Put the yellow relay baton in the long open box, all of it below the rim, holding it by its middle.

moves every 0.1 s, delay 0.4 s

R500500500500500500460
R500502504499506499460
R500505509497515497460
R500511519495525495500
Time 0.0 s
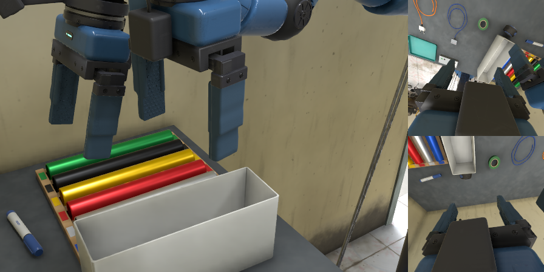C531 R463571368479596480559496419094e528549429 L495558349500600500432500573094e568524370

R499518530493533493460
R498523540493538493469 L501499501
R498524545493539493500
R499524547492539493500
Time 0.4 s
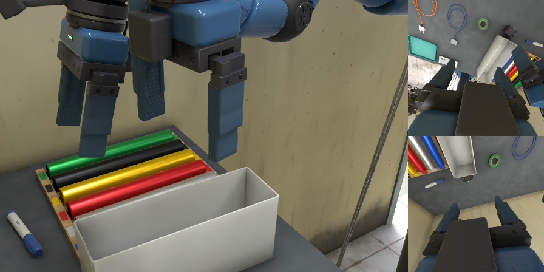C531 R463572371479596481544492411077e528550430 L495558349500600500432500573094e568524370

R499524548492539493500
R498524548493539492500
R498523548493539492500
R498524548493539493500
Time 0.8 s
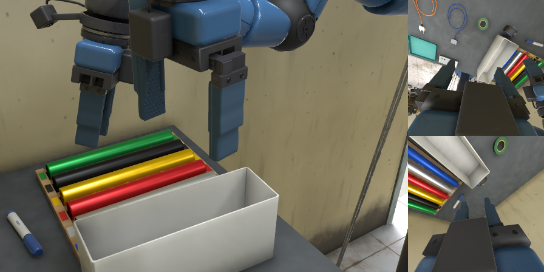C531 R462583389478596482487479403039e533557441 L495558349500600500432500573094e568524370

R498524548493539494500
R498525547493540494500
R499526546493540494500
R499528545493539494500
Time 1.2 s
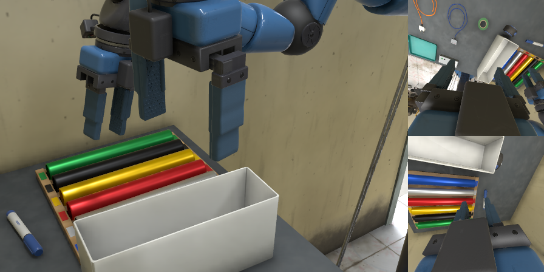C531 R461593410479596483432474432039e539564453 L495558349500600500432500573094e568524370

R498531543493539494500
R498532539493539494500
R499532533493539495500
R500530526493540495500
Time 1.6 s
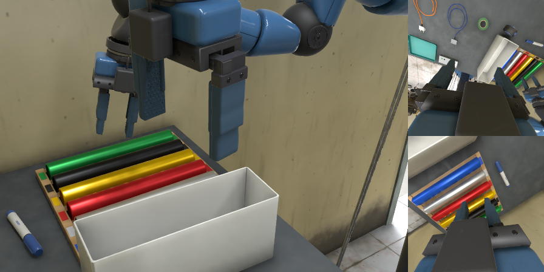C531 R460604429479597485405476480039e546567462 L495558349500600500432500573094e568524370

R500526519493540495500
R500521512493535495500
R500516507495527496500
R500510505497517498500
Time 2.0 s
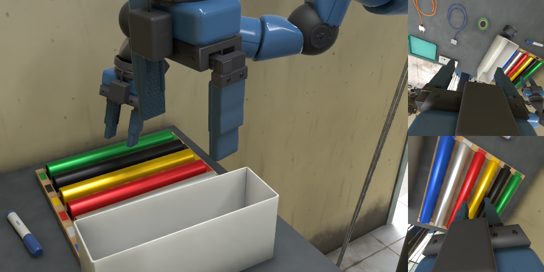C531 R460618446479597486409486540039e551569467 L495558349500600500432500573094e568524370

R500505503499509499500
hold
hold
hold
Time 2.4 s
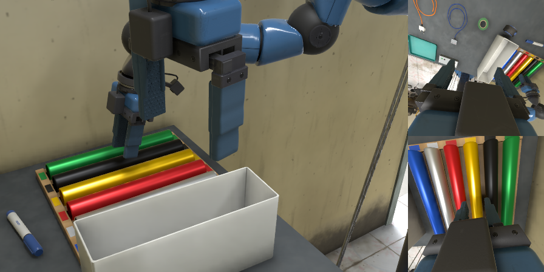C531 R460628453480597488445499583039e551569468 L495558349500600500432500573094e568524370

hold
R501507499499500501500
R503515498
R503520498
R502522498
R501521499
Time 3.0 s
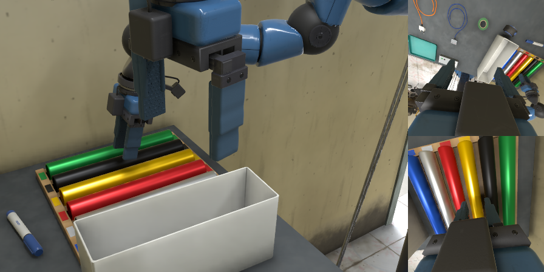C531 R460629453480597488449500586039e551569468 L495558349500600500432500573094e568524370

R500518500
R500512501
R500507501
R501503500
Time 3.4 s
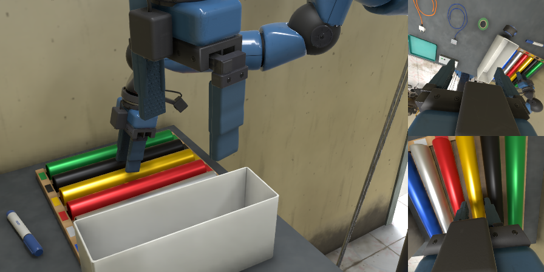C531 R460636452479597487449500586039e552569468 L495558349500600500432500573094e568524370

hold
R500499500
R500499500500501500487
hold
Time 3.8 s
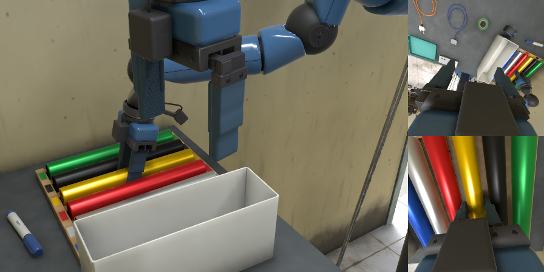C531 R461644452479597487449500586039e551569468 L495558349500600500432500573094e568524370

R500500500
hold
hold
hold
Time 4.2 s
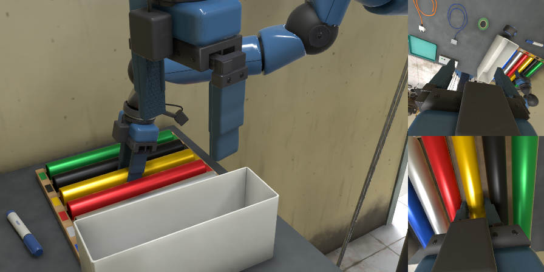C531 R461644452479597487449500586039e551569468 L495558349500600500432500573094e568524370

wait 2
R500494500
R500486500
R501476499
R502465497
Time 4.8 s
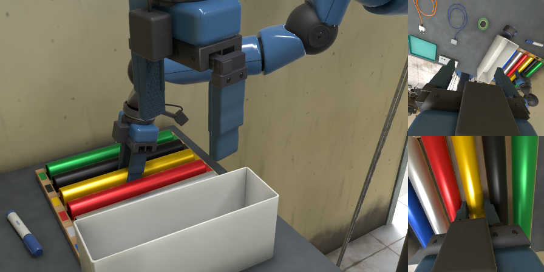C531 R461644452479597487449500586037e551569468 L495558349500600500432500573094e568524370

R505457492
R507453486
R511456476
R516463467
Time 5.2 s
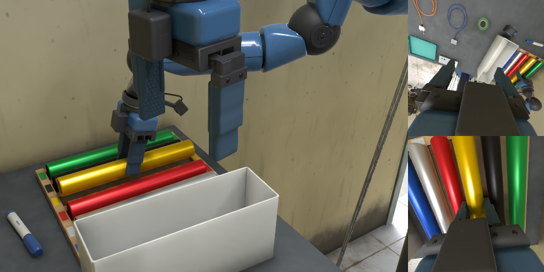C531 R461636452479597488450500586037e552569468 L495558349500600500432500573094e568524370

R519472460
R521478456499501500500
R523484453
R523489452
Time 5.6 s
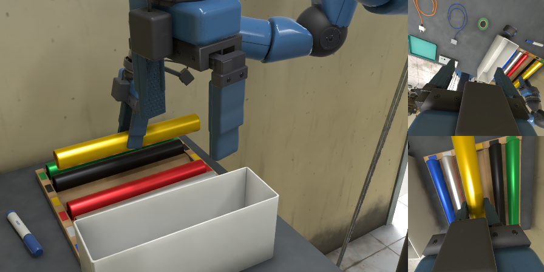C531 R465616444478597488450500586037e555570467 L495558349500600500432500573094e568524370

R523493452500500499500
R523495453
R521498455
R519500459499501500500
